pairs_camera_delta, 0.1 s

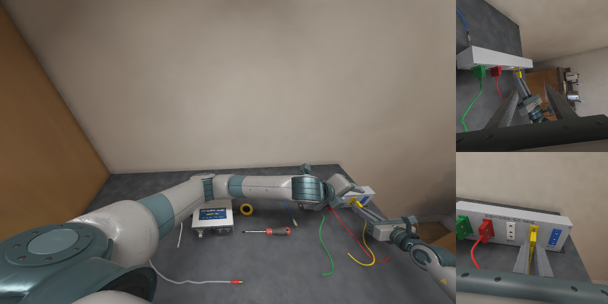R 580 251 712, -5 -22 97, 100 -4 4, 11. L 431 157 563, 85 21 49, 47 -73 -50, 68. Base. Head 29 38. Camera 694, 0 -79 -61

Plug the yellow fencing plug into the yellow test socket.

R: position x=+0 y=-3 z=+3 rotation rx=+0.2 ry=-0.1 rz=+0.0 grip=-11 | L: position x=+0 y=+0 z=+0
